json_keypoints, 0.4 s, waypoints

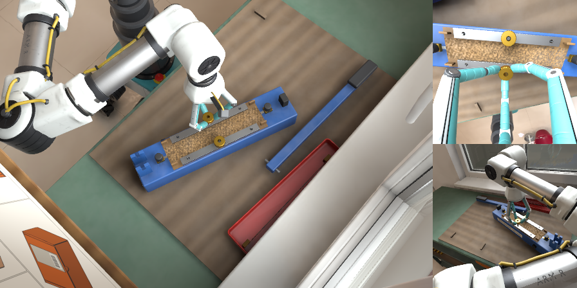R 498 -251 115, 0 0 -100, -82 -58 0, 20, tips 0 -16 198, 16 9 200, -13 8 199. Base. Camera 818 -594 1136, -24 27 -93, 82 57 -5
{"arm": {"points": [498.0, -251.7, 234.8, 514.0, -239.6, 114.8, 481.2, -262.9, 114.8], "thumb": [0.0, -15.7, 198.5], "index": [15.9, 9.0, 199.5], "middle": [-13.4, 8.2, 198.7]}, "base": [0.0, 0.0, 0.000]}

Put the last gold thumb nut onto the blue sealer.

{"arm": {"points": [497.8, -251.6, 232.4, 507.3, -243.4, 112.4, 486.9, -258.5, 112.4], "thumb": [1.0, -4.7, 195.5], "index": [-4.1, -3.0, 191.6], "middle": [2.4, 1.2, 192.7]}}
